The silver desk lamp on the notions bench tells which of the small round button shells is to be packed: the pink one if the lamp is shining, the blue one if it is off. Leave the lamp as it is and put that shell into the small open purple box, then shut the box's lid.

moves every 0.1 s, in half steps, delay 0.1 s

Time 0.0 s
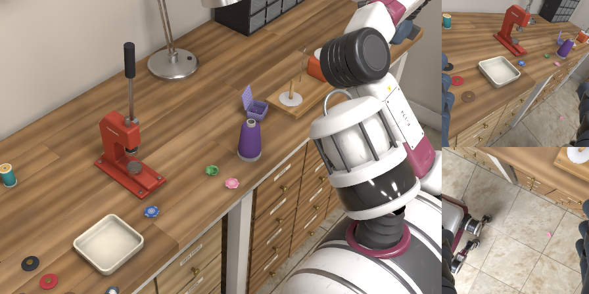C544 R589690518464593501519506598126t500425645i523574647m500574647r477574647e562643454 L437703365501524597597475505126t500576645i523426647m500426647r477426647e490721260

hold
Ri500503499r500503499
Ri500511495r500511495
Ri500517491r500517491
Ri500521487r500521487
Ri500517489r500517489
Ri500512492r500512492
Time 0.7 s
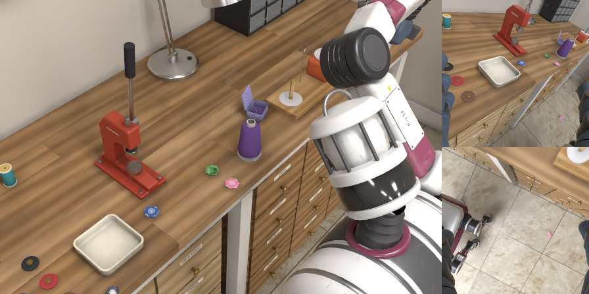C544 R589690518464593501519506598126t500425645i523592637m500574647r477592637e562643454 L437703365501524597597474505126t500576645i523426647m500426647r477426647e490721260

Ri500508494r500508494
hold
Rt500501500m500499500
R493502499t500509500m500491500
R482504501497502500500t500512500m500488500
R462508503494504498500t500511500m500489500
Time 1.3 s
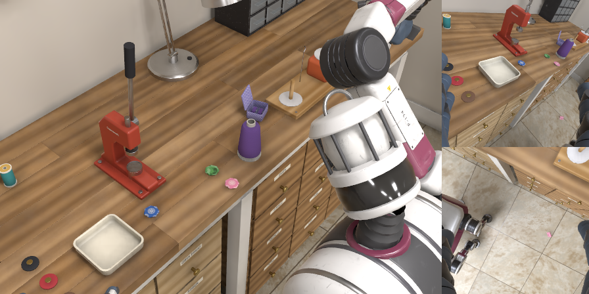C544 R588690518464593501519506598121t500429646i523602629m500568647r477602629e561643454 L437702365501524597597475505126t500576645i523426647m500426647r477426647e490721260

R438512504491504498500t500509499m500490499
R415516507492504501500t500508499m500489499e462528493
R403518510492502507500t500507500m500489500e474516485
R397520511496496512500t500506500m500488500e491500480
R396520509498490519500t500507500m500487495e510482477
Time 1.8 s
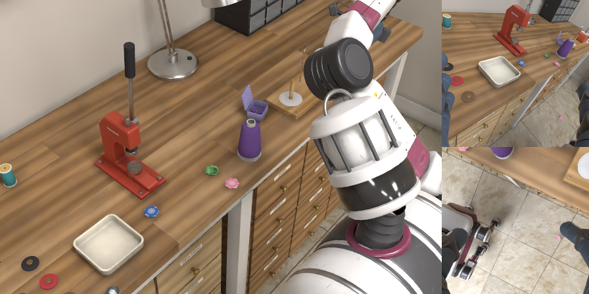C544 R568694519463593495521514597092t500442645i523602629m500551647r477602629e554648451 L437703365501524597597474505126t500576645i523426647m500426647r477426647e490721260

R398524506501488524500t500508500m500488492e524470476
R400530500505488527500t500509500m500487485e527470478
R402538491505488527500t500509498m500490488e514482483
R404544486505488527500t500509495m500497493e504492488
R408548481506490525500t500509492m500498497e503494490
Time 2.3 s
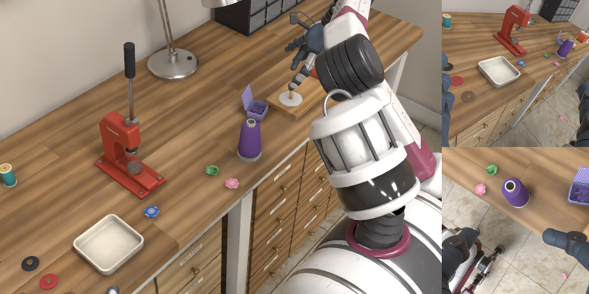C544 R541702519445583491507516599061t500452645i523603629m500531632r477603629e558643447 L437702365501524597597475505126t500576645i523426647m500426647r477426647e490721260

R409550476504492524500t500509489m500499499e509490492
R411550471504492521500t500511490m500500499e508492493
R414552467502494520500t500510497i500499501m500490497r500499501e507494498
R415554463502496520500t500498501i500500499m500499500r500500499e495502496
R417554460502498517500t500499498e497502498
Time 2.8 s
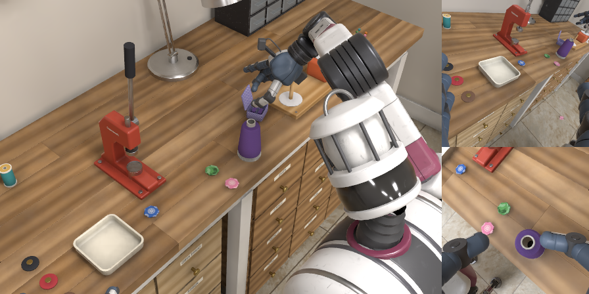C544 R519714512432573488498514599045t500467633i523602629m500529630r477602629e559642446 L437703365502524597597474505126t500576645i523426647m500426647r477426647e490721260

R418552455503500515500t500500495i500501499r500501499e494504495
R420552452502502514500t500503497i500502498m500497499r500502498e500500500
R421550448501504511500t500508499i500500499m500487495r500500499e511494509
R422548444500506510500t500500499i500503497m500499500r500503497e519490518
R424544438499510507500t500500499m500505502e521492522
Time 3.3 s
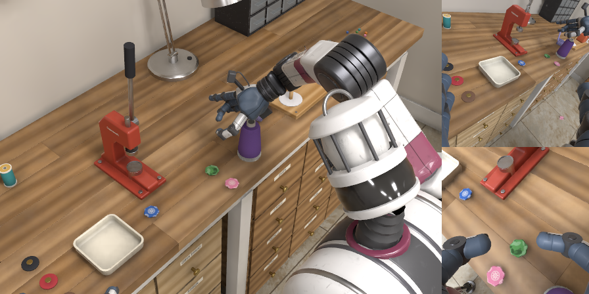C544 R495729499423563490497512599035t500470630i523598633m500522628r477598633e559642447 L437702365501524597597475505126t500576645i523426647m500426647r477426647e490721260

R428542433500512503500i500507494r500507494e516494515
R431534425501516498500i500504496m500505501r500504496e509494502
R436528419499522492500i500504496r500504496e497494478
R447518422497526485500i500502498r500502498e486496450
R458512431496528479500i500502498r500502498e486496443
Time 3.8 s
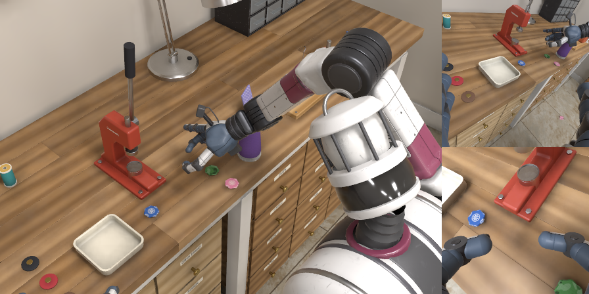C544 R477739480423564501513513598043t500469629i523600632m500530631r477600632e560641444 L437702365501524597597475505126t500576645i523426647m500426647r477426647e490721260

R468508444496528476500e502494481
R478510454495526473500i500504496r500504496
R479506468494524475500i500504496r500504496
R478500483494524475500
R480504487494524472500
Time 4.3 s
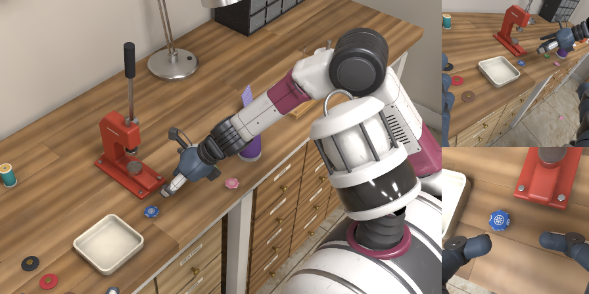C544 R470742467440578514536512592044t500468629i523600632m500530631r477600632e563642454 L437702365501524597597475505126t500576645i523426647m500426647r477426647e490721260

R481512479492522471500
R478518483491522470500
R477526490491520470500
R473534492491518470500
R471540492490518471500
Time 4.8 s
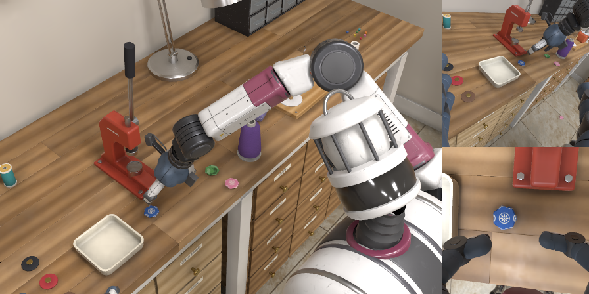C544 R464746464469593517559504581044t500468629i523600632m500530631r477600632e551658464 L437703365501524597597475505126t500576645i523426647m500426647r477426647e490721260

R477540494489514476500
R484534498491510483500
R490524500496506489500
R493514499
R496506499498502499500
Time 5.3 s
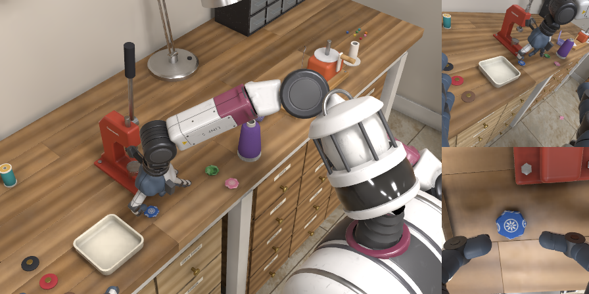C544 R460755462487598512567499575044t500468629i523600632m500530631r477600632e542671462 L437702365501524597597475505126t500576645i523426647m500426647r477426647e490721260

hold
R500502500500500500500
hold
hold
R499502502
R499506502
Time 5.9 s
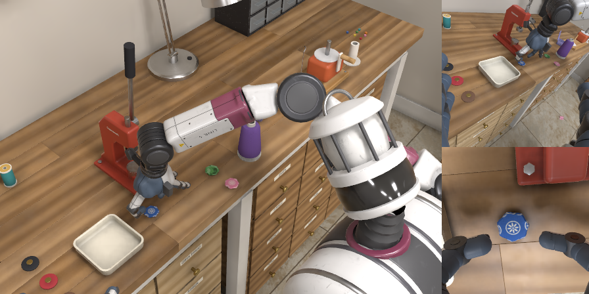C544 R459755462488599512567499574044t500468629i523600632m500530631r477600632e541672462 L437703365501524597597474505126t500576645i523426647m500426647r477426647e490721260

R499510502
R498510503
R498510503
R499512502502500501500
R497512500
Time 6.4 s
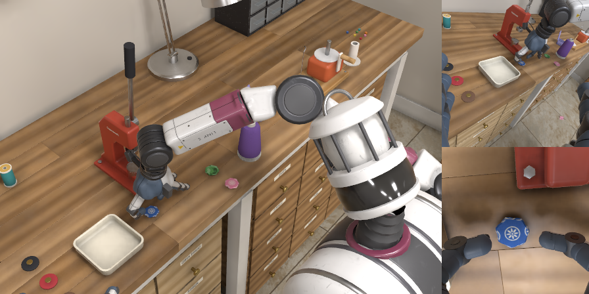C544 R459758463487598512567499574044t500468629i523600632m500530631r477600632e541673463 L437703365501524597597474505126t500576645i523426647m500426647r477426647e490721260

R497512500
R499512502
R500512500
R500510500
R500510500
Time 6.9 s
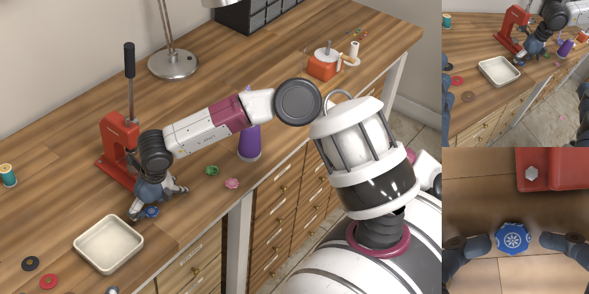C544 R458761463487598513567499574044t500468629i523600632m500530631r477600632e540675463 L437703365501524597597475505126t500576645i523426647m500426647r477426647e490721260

R500512500
R500512500
R500512500r500505495
R500514500
R500500500r500505496
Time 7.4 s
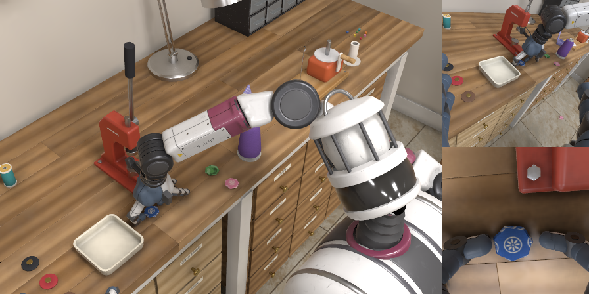C544 R458763463487598513567499574043t500469629i523600632m500530630r477601630e539676463 L437702365501524597597475505126t500576645i523426647m500426647r477426647e490721260

R502498501
Rr500502498
Rr500499501
hold
hold
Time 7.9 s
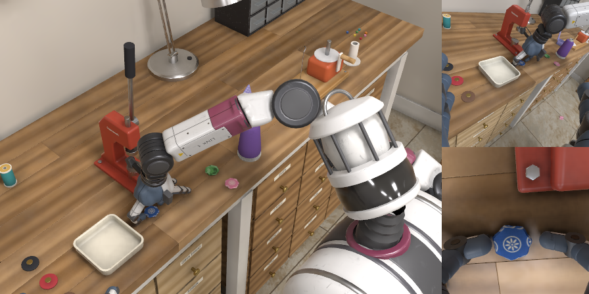C544 R459763463487598513567499574044t500468629i523600632m500530630r477604628e539676463 L437703365502524597597474505126t500576645i523426647m500426647r477426647e490721260

Rt500506500i500503497m500495500
Rt500513500m500488500
Rm500488500
Rt500500499i500503497m500499500
Rt500499498i500501499m500498498r500498502
Ri500498501r500495505
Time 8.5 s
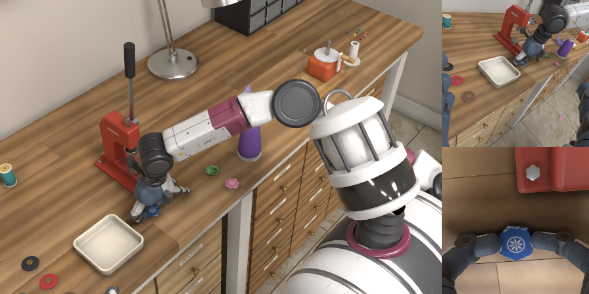C544 R458763463487598513567499574028t500477630i523599632m500522631r477603629e539676463 L437703365501524597597475505126t500576645i523426647m500426647r477426647e490721260

R500498500t500502499i500497502m500496498r500493506
R500490500t500503499i500497502r500493506
R502482501i500499501m500497500r500494505
R508468506503498502500t500503500m500497500r500495504
R516454512505496507500t500501500m500499500
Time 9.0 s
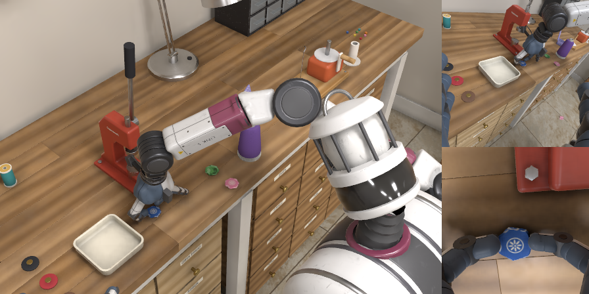C544 R459760463487598513567499574024t500478628i523591639m500519629r477596635e541673463 L437703365502524597597474505126t500576645i523426647m500426647r477426647e490721260

R525438523508494512500t500502500i500502498m500499500r500499501
R530432526510494513500t500504501i500510492m500498502r500508493
R521454519507496508500t500501500i500509492m500499500
Rt500501501i500510492m500500502
Rm500499500
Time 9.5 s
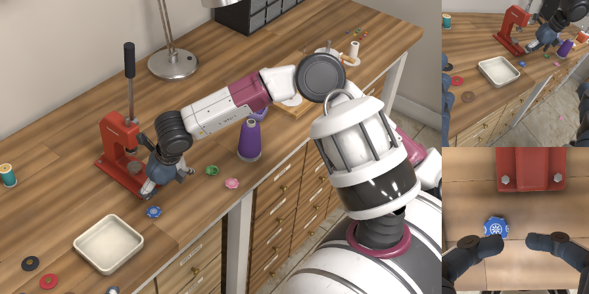C544 R464747468478596519564499577019t500480628i523597634m500517630r477597634e550662466 L438702365502524597597475505126t500576645i523426647m500426647r477426647e490721260

Rt500502499i500502498m500496499r500502498
Rt500501500i500503497m500499500r500504496
R498504496498500499500 L500500500
R492516488493500492500t500495501m500506501r500503498
R486524482490500487500t500490502m500512501
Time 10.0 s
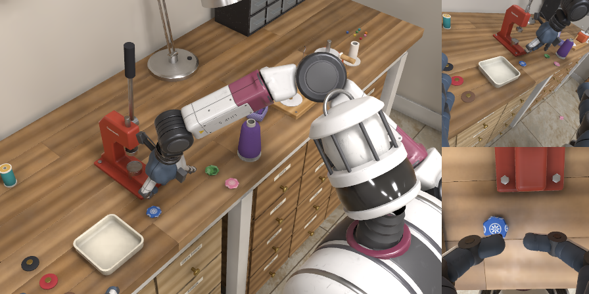C544 R464748468479596518564499577017t500481629i523599632m500516630r477598633e548664466 L437703365501524597597475505126t500576645i523426647m500426647r477426647e490721260

R483530479488502483500t500488500m500514500r500504496
R485534478485502483500
R488536483488502486500
R493534489490500490500t500497500m500502500
R497530495493500492500
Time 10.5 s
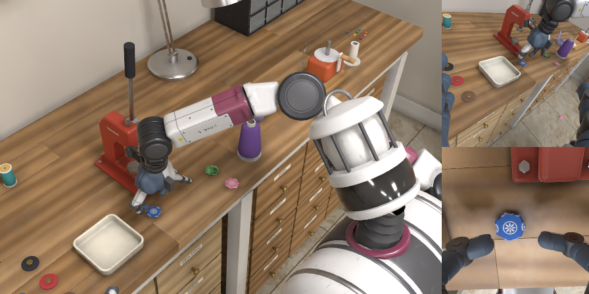C544 R460756463493600507564499576042t500470628i523599632m500530630r477602629e540677465 L437703365501524597597474505126t500576645i523426647m500426647r477426647e490721260

R500528500497500495500
R500522500
R500516500
R500514500
R500512500
